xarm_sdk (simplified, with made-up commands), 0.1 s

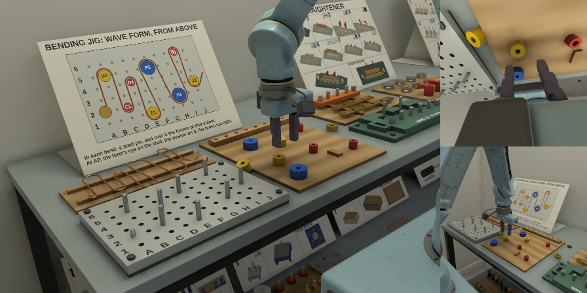R 429 64 66, -1 0 -100, 3 -100 0, 36. Camera -156 589 368, 78 -51 -37, -57 -82 -6
arm.set_servo_cartesian([428.9, 64.2, 66.5, 179.8, 0.5, 1.7])
arm.set_gripper_position(421)

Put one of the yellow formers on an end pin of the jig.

arm.set_servo_cartesian([433.0, 66.4, 54.2, 179.9, 0.3, 1.6])
